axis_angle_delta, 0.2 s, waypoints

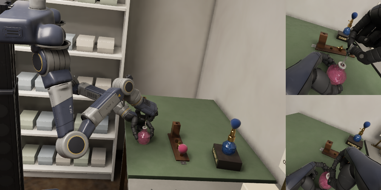R 488 -133 123, 12 33 -94, 98 -20 6, 2, tips 17 34 106, 18 56 108, 7 45 63, -10 43 56, -22 42 51. L 487 -129 29, 3 -82 -58, -100 -4 0, 52, tips 16 -12 124, 24 -79 125, 7 -79 125, -10 -43 56, -22 -42 51. Base. Camera 92 -1174 697, 31 87 -38, 95 -28 11

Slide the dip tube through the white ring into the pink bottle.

right position: 0.0 -0.1 -2.2; rotation: -0.41 -0.59 -0.69 0.1; gripper: 0.0; thumb: 0.0 0.5 -0.3; index: 0.2 -0.7 -0.4; middle: 0.0 0.0 0.0; ring: 0.0 0.0 0.0; little: 0.0 0.0 0.0
left position: 0.0 0.0 0.0; rotation: -0.12 -0.97 0.22 0.2; gripper: 3.7; thumb: 0.3 -3.3 -0.7; index: -0.1 1.6 -0.3; middle: -0.1 1.6 -0.4; ring: 0.0 0.0 0.0; little: 0.1 0.0 0.0
base: 0.0 0.0 0.0
